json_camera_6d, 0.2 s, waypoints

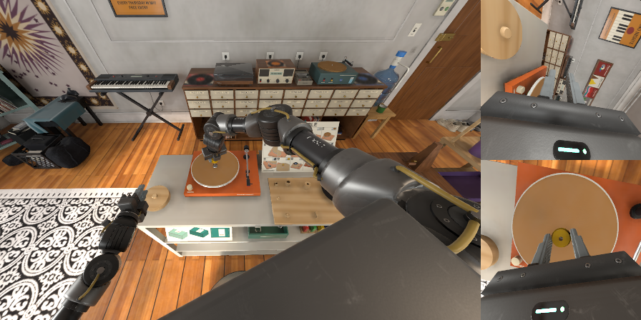R -139 -7 857, -15 37 91, 91 -32 28, 36. L -405 126 666, -13 -55 82, -4 -83 -56, 22. Base. Head -24 49. Camera 790, 0 -66 -75
{"right": {"position": [-0.139, -0.007, 0.857], "rotation": [-0.397, -0.871, 0.290, 0.905, -0.319, 0.281], "gripper": 0.036}, "left": {"position": [-0.405, 0.126, 0.666], "rotation": [-0.991, 0.104, -0.088, -0.037, -0.826, -0.563], "gripper": 0.022}, "base": [0.000, 0.000, 0.000], "head": [-0.419, 0.854]}

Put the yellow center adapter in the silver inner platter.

{"right": {"position": [-0.142, 0.002, 0.868], "rotation": [-0.396, -0.872, 0.289, 0.906, -0.319, 0.280], "gripper": 0.000}, "left": {"position": [-0.405, 0.125, 0.666], "rotation": [-0.991, 0.103, -0.088, -0.036, -0.825, -0.563], "gripper": 0.022}, "base": [0.000, 0.000, 0.000], "head": [-0.418, 0.854]}
